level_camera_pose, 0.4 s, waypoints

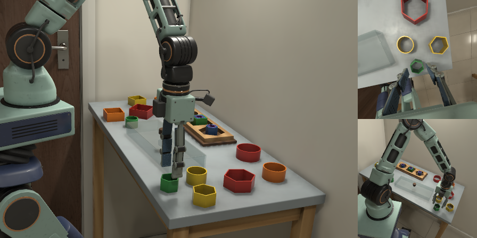R 8 453 1012, 0 100 0, 40 0 -91, 57. Base. Camera 522, 2 31 95, 100 -6 0
R502613503500600500540500409057 B500500500

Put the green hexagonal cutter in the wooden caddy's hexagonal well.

R502620503500600500540500408058
